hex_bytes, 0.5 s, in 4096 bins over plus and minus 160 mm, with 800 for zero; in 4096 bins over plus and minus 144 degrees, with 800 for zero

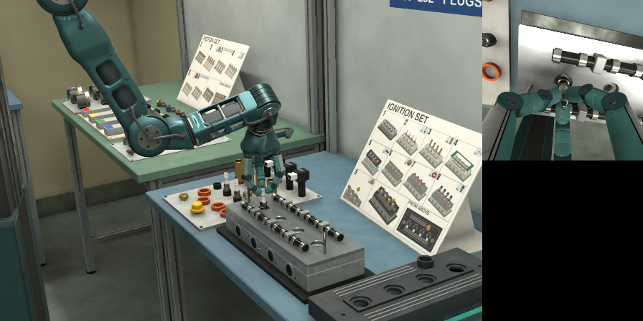R 17 598 1525, 1 100 -1, 14 -1 -99, 9, tips 0 -11 150, 11 6 151, -13 7 152. Base. Camera 715, -2 33 95, 100 6 0

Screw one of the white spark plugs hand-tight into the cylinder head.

8048078008048008C4FFF8008607CA7797BC7A98C679878C800800800
